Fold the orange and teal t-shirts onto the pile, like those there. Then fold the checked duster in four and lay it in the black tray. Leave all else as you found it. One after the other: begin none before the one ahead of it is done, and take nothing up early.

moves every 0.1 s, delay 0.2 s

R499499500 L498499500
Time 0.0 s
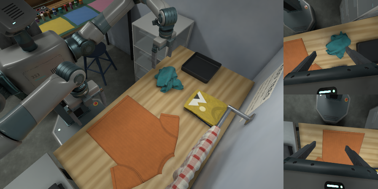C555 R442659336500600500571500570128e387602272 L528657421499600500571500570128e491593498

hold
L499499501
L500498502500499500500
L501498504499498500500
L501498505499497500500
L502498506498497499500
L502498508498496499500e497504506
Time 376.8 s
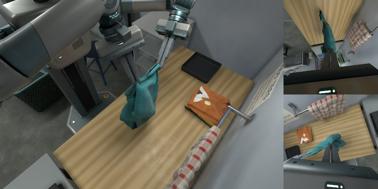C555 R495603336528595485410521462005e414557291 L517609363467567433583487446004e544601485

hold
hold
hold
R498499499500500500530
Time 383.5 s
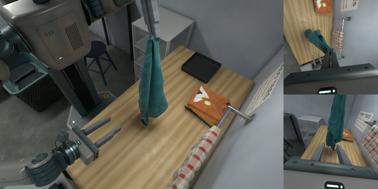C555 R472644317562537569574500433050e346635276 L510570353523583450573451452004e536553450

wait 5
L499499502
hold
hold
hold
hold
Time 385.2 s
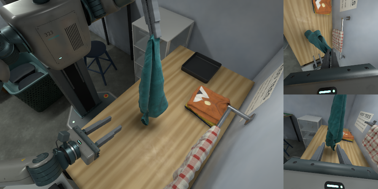C555 R472644317562537569574500433050e347635276 L510570353522584450570451448004e536553450

R504499501 L499499502503511494500
R504499502 L499499501504511494500
R505499502 L500499501504512494500
R505499502 L500499501504513493500
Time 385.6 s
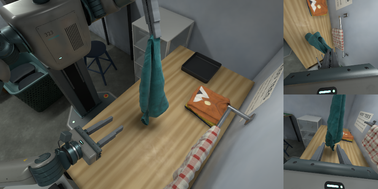C555 R474644317562537569574500433050e348635275 L510570353521584450559448438004e536553450

R505499501500500500497 L500499502504514493500
R506499502 L500499502505514493500
R506499502 L500499502505515492500
R507499502501500499500 L500499502505516492500
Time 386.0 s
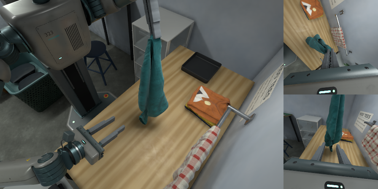C555 R476644317562537569574500433047e350635275 L510570353520585451544448427004e536554449

R507498501 L499499502505517491500e500498498
R508498502 L499498502505517491500
R508498502 L499498501506518491500
R508499503 L499499502506519490500
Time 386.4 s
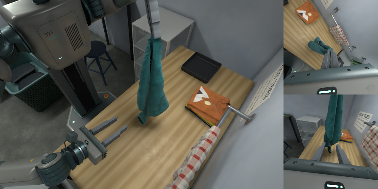C555 R478644318562536569574500433047e353636276 L510570353519586453524450417004e536554448

R508499502500500500497 L500499501506519490500
R508499502 L500499501506519490500
R508499502 L500499501506520491500
R509499503500500499500 L499499502506520491500e498496500
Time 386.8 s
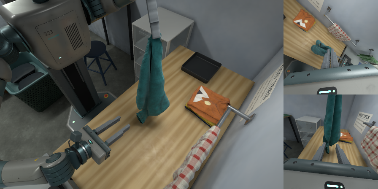C555 R481643318562536570575500433044e356636276 L510570353519587455498454411004e536553447

R509499503501500499500 L499499502506520491500e497491504
R509499503 L499498502506520491500
R508499503501500499500 L499499501506520491500
R508500503 L499499501505519492500
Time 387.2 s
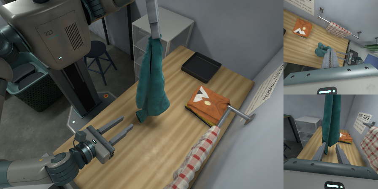C555 R485643319562535570575500433044e359637276 L511570353518588457472463412004e535552447

R509500503501500499497 L500500501505518492500
R508499503 L500499501505517493500
R508499503 L499499502505517493500
R507499502 L499499502504516493500e499499498
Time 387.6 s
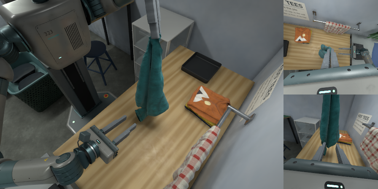C555 R488644319563533570575500434041e362638277 L511570353517590459449472419004e535551446

R507499502500500499500 L499499502504515493500e498495501
R506499503 L500499501504514494500
R506498503501500499500 L499499501504513494500
R506499503 L499499501503512495500
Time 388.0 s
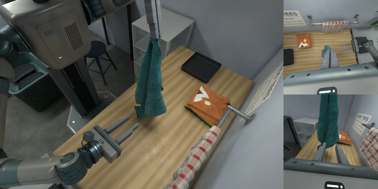C555 R490644320563533571575500434041e365639277 L511570353517590460432481429003e534550445

R506499502 L499499501503512495500
R505499502 L500499502503511495500e499499498
R505499503 L499499502503511495500e497494501
R505499503500500499500 L499498502503510495500e496491504
